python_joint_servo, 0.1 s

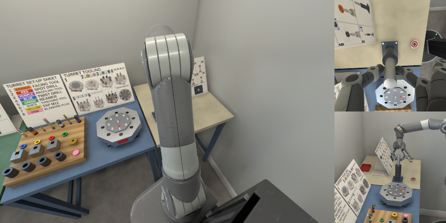R joints 17 21 -14 88 -19 85 144, 554 -256 1084, 0 0 -100, -94 34 0, 28, tips 0 -29 174, 30 119 162, 0 23 176, -30 119 162. Torso joints 714. Base. Head -37 46. Camera 4 108 1584, 55 -42 -72, -61 -80 0
arm.servo_j([0.294, 0.364, -0.241, 1.540, -0.340, 1.487, 2.514])
arm.gripper.move(0.028)
arm.move_thumb(0.000, -0.029, 0.174)
arm.move_index(0.030, 0.119, 0.162)
arm.move_middle(0.000, 0.023, 0.176)
arm.move_ring(-0.030, 0.119, 0.162)
torso.move(0.714)
base.move(0.000, 0.000, 0.000)
head.move(-0.650, 0.811)

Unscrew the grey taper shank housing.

arm.servo_j([0.291, 0.369, -0.241, 1.559, -0.324, 1.452, 2.526])
arm.gripper.move(0.031)
arm.move_thumb(0.000, -0.033, 0.176)
arm.move_index(0.030, 0.122, 0.159)
arm.move_middle(0.000, 0.032, 0.179)
arm.move_ring(-0.030, 0.124, 0.158)
